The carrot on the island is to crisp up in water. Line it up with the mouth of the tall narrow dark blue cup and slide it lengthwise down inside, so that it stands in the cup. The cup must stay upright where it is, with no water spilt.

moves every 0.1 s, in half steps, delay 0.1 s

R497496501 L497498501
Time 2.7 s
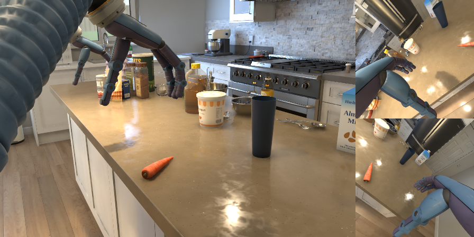C516 R482530399500600500588500547116t515473639i523611642m506611642r489611637e435544287 L428542523500600500412500453116t515527639i523389642m506389642r490388637e320534589

L505502491500504500500t500497501i500504500m500504500r500504500
L516510475500510500500t500494502i500507500m500507500r500507500
L529520454500516500500t500491502i500510500m500510500r500510500
L543528437500522500500t500490501i500510500m500510500r500510500
L550534427500524500500t500492503i500510500m500511500r500510500e561516471
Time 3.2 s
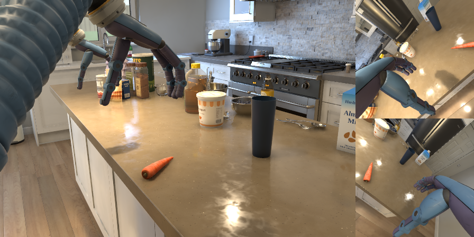C516 R482530399500600500588500547116t515473639i523611642m506611642r489611637e435544287 L433545517499600500408500461106t515519641i523398642m506398642r490398637e325535587

L552534424498526499500t500491501i500510500m500511500r500510500
L553530422499526497500t500489500i500511500m500511500r500511500
L553530422499526497500t500495498i500511500m500510500r500511500
L553530422498526499500t499497499i500505500m500505500r500505500
L553530422498526499500t499495500i500503500m500503500r500504500e565522455
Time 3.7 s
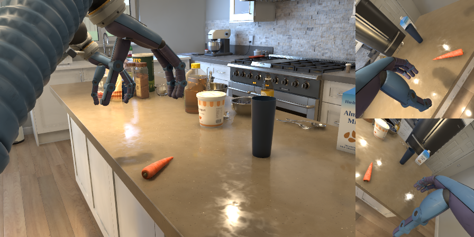C516 R482530399500600500588500547116t515473639i523611642m506611642r489611637e435544288 L448554496500600500401500484076t515506642i523416642m506415642r490415637e341540578

L555530423501526498500t500492499e564518453
L555532423501528498500t501488504i499510499m500505499e563522450
L553534422498528499500t500505499i500501500m500501500e562528447
L552536424498528499500t500505497e557528449
L551540425499530497500t500502496e556530446
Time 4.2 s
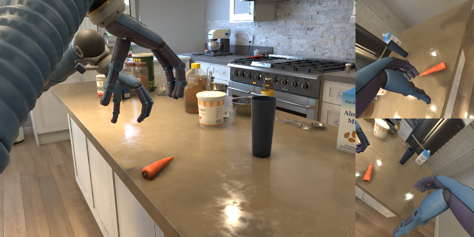C516 R482530399500600500588500547116t515473639i523611642m506611642r489611637e435544288 L463564474499600500400499509068t515503645i523420642m506419642r490417637e357545565

L550546427499532497500t500489504i500508499m500504499e551536448
L545546433498532499500t501462504i499522495m500512497
L537548445498532499500t500504498i500498500m500499500
L526544460498528499500t500512496
L515532476499520497500t500512497i501492503m500498502r500506500
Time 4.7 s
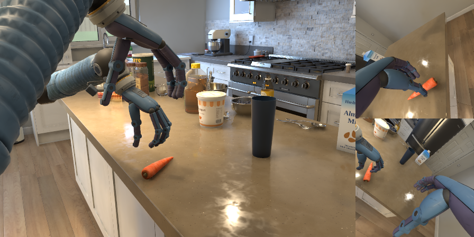C516 R482530399500600500588500547116t515473639i523611642m506611642r489611637e435544288 L475577457499600500407499537051t515490645i523426641m506422641r490417637e369553553

L507516488499512497500t500501499i500498500m500500501r500502500
Lt500501499i500497500m500498500r500498500
L497496501500500500500i500496500
hold
hold
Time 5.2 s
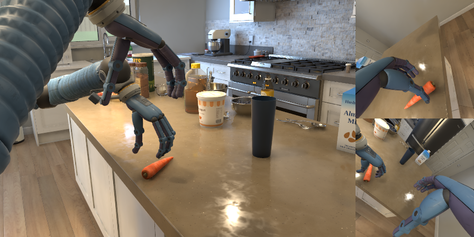C516 R482530399500600500588500547116t515473639i523611642m506611642r489611637e435544288 L477580454500600500410500544065t515498643i523418642m506418642r490417637e371557550

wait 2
L495494502
L495492502
hold
Lt500502500
hold
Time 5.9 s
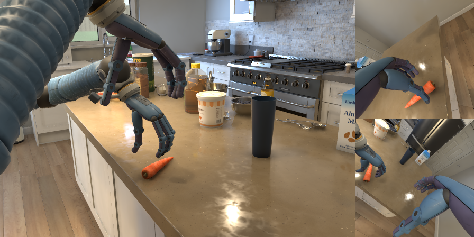C516 R482530399500600500588500547116t515473639i523611642m506611642r489611637e435544288 L477580454500600500410500544066t515499643i523418642m506418642r490417637e371556550

L497498501t500499500i500501500m500501500r500501500
L497516501t500496500i500505500m500504500r500505500
L499540502m500505500
L499554502t500495501i500505500m500505500r500505500
L500556500t500496500i500505500m500505500r500505500e499530497
L498546499t500495501i500503500m500501500
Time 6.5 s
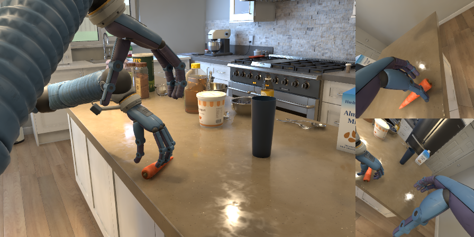C516 R482530399500600500588500547116t515473639i523611642m506611642r489611637e435544288 L477589455500600500410500544055t515494644i523424642m506423642r490423637e371561550

L497534501t499500500i500501500m500501500r500501500
L496518500t499500500i500501500m500501500r500501500
Lt500501500
L497496501
Li500501500m500501500r500501500
Lt500496500i500505500m500504500r500504500
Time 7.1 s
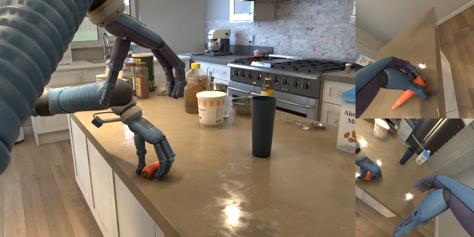C516 R482530399500600500588500547116t515473639i523611642m506611642r489611637e435544288 L477596455500600500410500544050t515491644i523427642m506426642r490426637e370565551

Lt500492500i500508500m500507500r500508500
Lt500490500i500510500m500510500r500510500
Lt500489500i500505500m500511500r500506500
Lt500502500i500500499m500505500r500505500
Lt500493501i499507498m500501499r500502499
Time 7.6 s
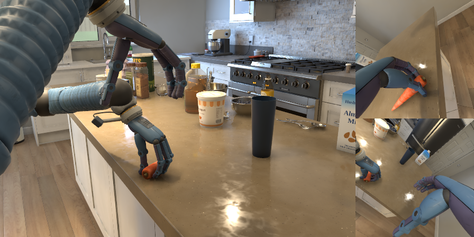C516 R482530399500600500588500547116t515473639i523611642m506611642r489611637e435544288 L478596455500600500410500544033t515482644i523434643m506435643r490435638e370565551

Lt500482500i498513496m500503497r500503499
Lt501469499i498516495m500505497r500503499
Li498516495m500507497
Lt502473499i498517494r500504499
Lt502474499
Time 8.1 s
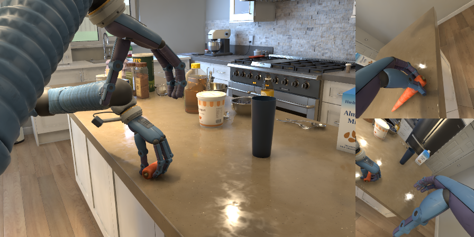C516 R482530399500600500588500547116t515473639i523611642m506611642r489611637e435544288 L477596455500600500410500544030t514480645i523434643m506435642r490436638e370565551

hold
L497496501
L499478502498500499500
L501452503494498499500
L508422506486492497500
L514402512477486497500e498482504
L522394519470482497500e499484502
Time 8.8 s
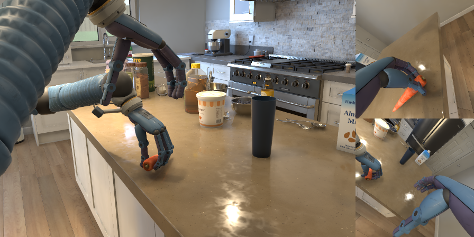C516 R482530399500600500588500547116t515473639i523611642m506611642r489611637e435544288 L479587455501600495409503542030t514479645i523434643m506435642r489437638e370563551

L531396523468480496500e500490500
L537404524466480495500e505496496
L543406525466480495500e506498492
L547406527466480495500e512496486
L548410528467480494500e513496484
